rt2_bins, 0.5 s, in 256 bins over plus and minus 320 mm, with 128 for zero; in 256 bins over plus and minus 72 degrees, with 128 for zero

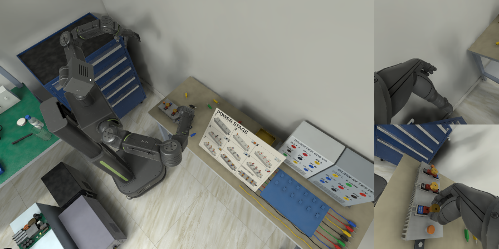R 462 -180 71, -1 -2 -100, 25 97 -2, 17, tips 12 24 104, 19 52 106, 4 55 105, -10 49 101, -23 49 92. L 447 331 312, 0 0 -100, -100 0 0, 81, tips 13 10 103, 18 -89 104, 3 -90 105, -11 -90 102, -24 -88 86. Base. Camera 173 -792 1211, 22 42 -88, 82 -57 -7

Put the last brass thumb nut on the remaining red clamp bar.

0 129 129 128 128 128 41 246 128 128 128 128 128 128 128 128 128 128 128 128 128 128 128 128 128 128 128 128 128 0 128 128 128 128 128 128 128 128 128 128 128 128 128 128 128 128 128 128
